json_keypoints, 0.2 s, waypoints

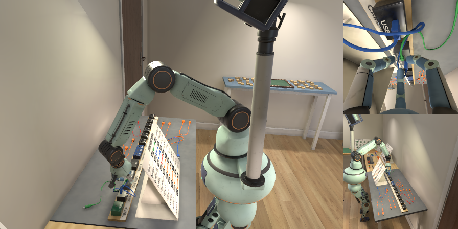R 452 63 72, -11 -46 -88, 76 -61 23, 29, tips 0 -22 146, 19 11 147, -20 11 146. Base. Camera 190 1021 843, 6 -91 -41, -100 -8 4
{"arm": {"points": [465.4, 119.1, 177.2, 433.7, 78.4, 66.2, 470.8, 48.4, 77.3], "thumb": [0.0, -22.4, 146.3], "index": [19.3, 11.0, 146.5], "middle": [-19.9, 10.9, 146.3]}, "base": [0.0, 0.0, 0.000]}

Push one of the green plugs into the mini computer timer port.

{"arm": {"points": [464.9, 118.7, 177.9, 433.1, 78.2, 66.7, 470.3, 48.0, 77.9], "thumb": [0.0, -22.8, 146.2], "index": [19.6, 11.1, 146.7], "middle": [-20.0, 11.5, 146.4]}, "base": [0.0, -0.1, 0.000]}
